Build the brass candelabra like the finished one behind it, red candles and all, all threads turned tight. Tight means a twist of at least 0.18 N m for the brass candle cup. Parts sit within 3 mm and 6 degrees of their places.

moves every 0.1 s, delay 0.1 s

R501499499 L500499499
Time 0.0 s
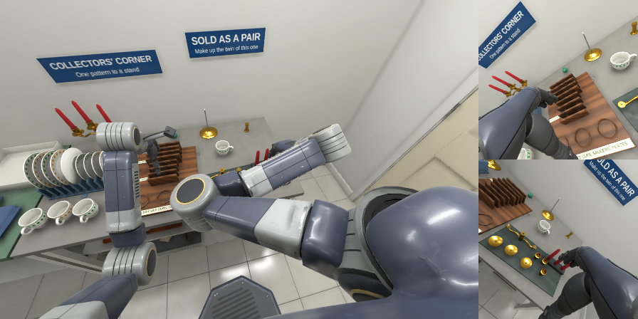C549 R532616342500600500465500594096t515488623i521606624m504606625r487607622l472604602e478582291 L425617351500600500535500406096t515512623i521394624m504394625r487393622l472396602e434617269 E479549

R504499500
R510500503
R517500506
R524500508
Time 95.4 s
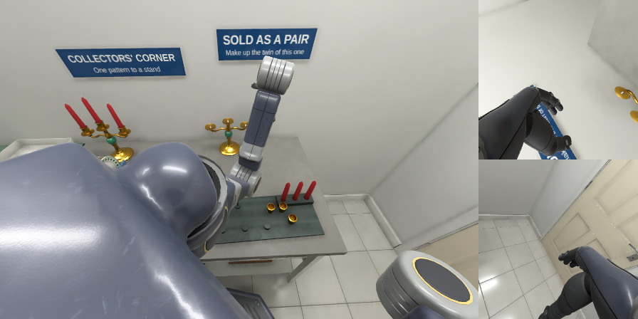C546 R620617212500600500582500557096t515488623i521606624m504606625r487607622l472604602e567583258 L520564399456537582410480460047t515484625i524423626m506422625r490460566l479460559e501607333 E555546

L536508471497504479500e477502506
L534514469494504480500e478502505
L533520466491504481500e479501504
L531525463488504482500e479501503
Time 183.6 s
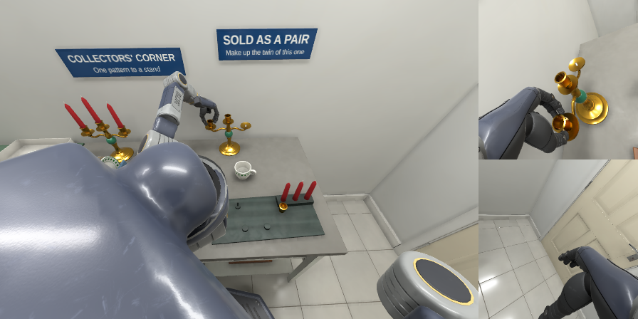C546 R621617212500600500583500557096t515488623i521606624m504606625r487607622l472604602e568583258 L463619429500600500426500433029t513476625i524432625m507432625r490458556l477458552e439585340 E555546

L500499499500454500500r500503503l500500503
L500499499501453500500t501500500i500499500r500502506l501502505
L500499499501452500500r500501504l500501503e504505500
L500499498500451499500r500500503l501502504
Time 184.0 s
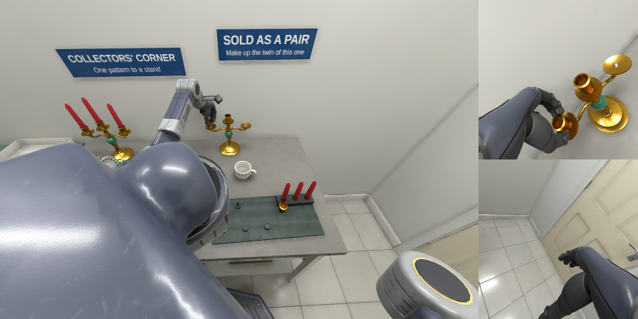C546 R621617212500600500583500556096t515488623i521606624m504606625r487607622l472604602e568583258 L463619429499600500483500402031t514477625i524430625m507430625r490460559l478459554e437593334 E555546

L500498499500450500500r500500502l501501503
L500499499500450500500r500500502
L500499499500450500500r500500502e531485525
L500499499500450500500r500500502l500500501
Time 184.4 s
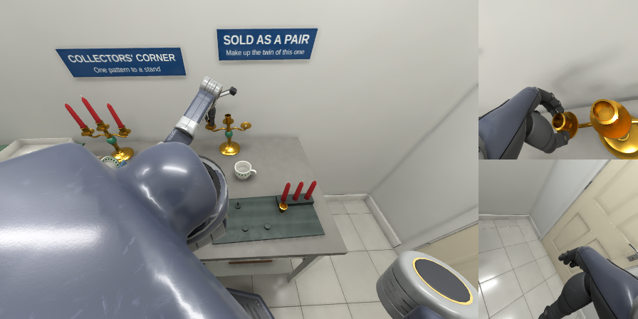C546 R620617212500600500583500556096t515488623i521606624m504606625r487607622l472604602e567583258 L463619429500600500554500416032t515477625i524430625m507430625r490460563l479461558e444592339 E555546

L499498499500453501500r500500502
L500498498500458501500
L500498498500463500500
L500499498500476500500
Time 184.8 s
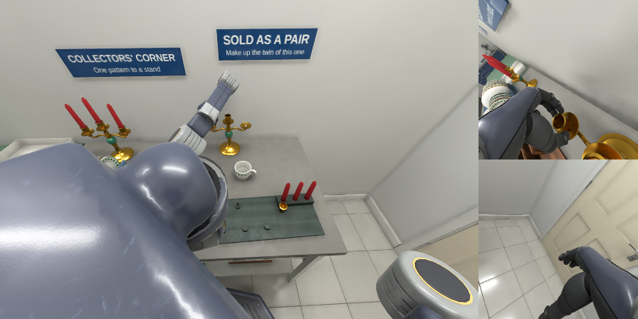C546 R620617212500600500583500557096t515488623i521606624m504606625r487607622l472604602e567583258 L463619430500600500595501470032t515477625i524430625m507430625r490460565l478461559e460584349 E555546

L500499497500490500500
hold
hold
L499500498t500497500i500501500m500503500
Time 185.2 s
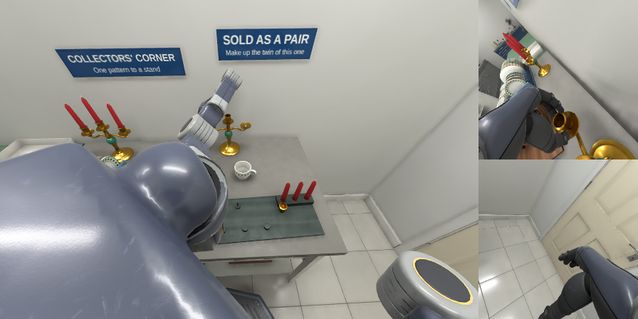C546 R620617212500600500583500556096t515488623i521606624m504606625r487607622l472604602e567583258 L463619429500600500600500492032t515477625i524430625m507430625r490460566l478461559e467579352 E555546

L499500498t500494500i500504500m500505500
L499500498m500505500
Lt500495500i500504501m500505500
Lt500500499i500504501m500501500
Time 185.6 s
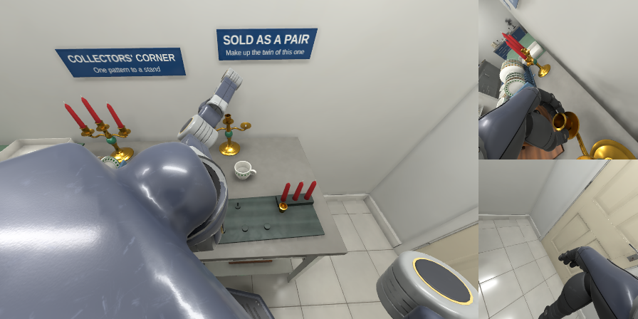C546 R620617212500600500583500556096t515488623i521606624m504606625r487607622l472604602e567583258 L463619429500600500600500492025t515473625i524432625m507434626r490460566l478461559e467579352 E555546

L499499499500503500500t500495499i499501500m500502499
L499499499500517500500t501491497i499502498m499504498r500499498l500500498e481511494
L500499498500532500500t501486497i499503498m499505498r500500497l501500497
L499499498500541500500
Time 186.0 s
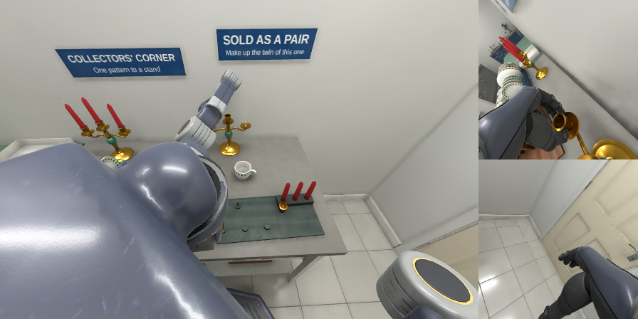C546 R620617212500600500583500557096t515488623i521606624m504606625r487607622l472604602e567583258 L463619429499600500598501481024t515473624i524434626m506435625r490460565l478461559e463581351 E555546

L499499498500546500500t500488497i499505499r500500497l501499497e460520477
L499499499500549500500r500500497
L499499499500550499500l500500498
L500499499500550499500t499489497r500500497l500500498
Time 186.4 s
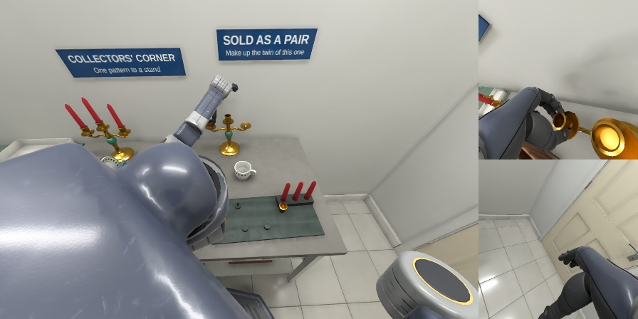C546 R620617212500600500583500556096t515488623i521606624m504606625r487607622l472604602e567583258 L463619429499600500565500424022t516471624i524433625m506435625r490460561l479460555e446591341 E555546

L500499499500550500500e478505483
L500499498500550500500r500499497l500499498
L500499498500549499500
L500499499500548499500
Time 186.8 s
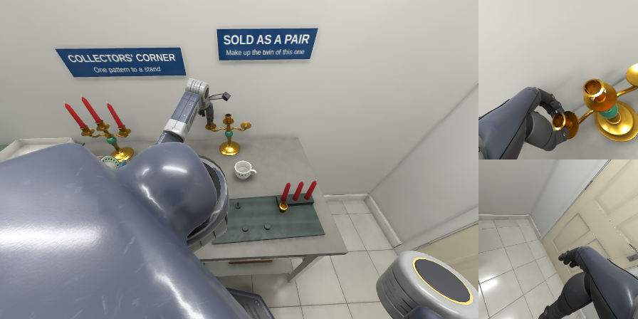C546 R620617212500600500583500557096t515488623i521606624m504606625r487607622l472604602e568583258 L463619429499600499496499400022t515471624i523433625m506434625r490460558l479460553e437593334 E555546

L500499498500547499500t499490498m501506498r499499499l500499499
L501498498500545499500
L501499498501538500500
L500499498500532500500t501490497r500499499l500499499
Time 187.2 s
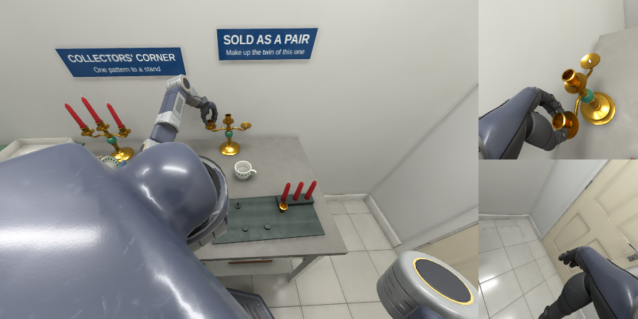C546 R621617212500600500582500557096t515488623i521606624m504606625r487607622l472604602e568583258 L463619429500600499433499426022t514471624i523433625m506434625r490458557l478459552e438587338 E555546

L500499498500529500500
L501499497500519500500
hold
L500498497
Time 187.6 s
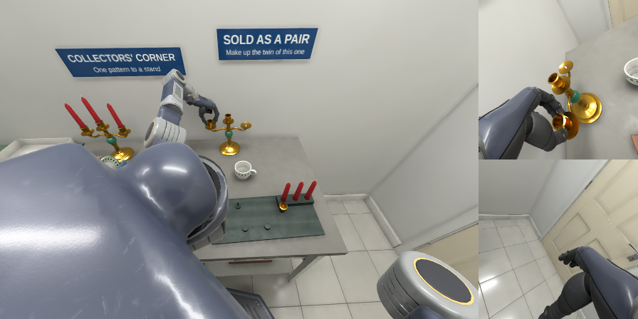C546 R621617212500600500582500557096t515488623i521606624m504606625r487607622l472604602e568583258 L463619429500600500409500458022t513472624i523434625m506435625r490458556l478458551e446576346 E555546

hold
Lt502491498i500503499m500505498r500499500
Lt501497500i500501500m500502500
L500499497500497500500t500501500i500499500m500499500r500501500
L500499497500487500500t500502500i500498500m500498500r500501500e486515489
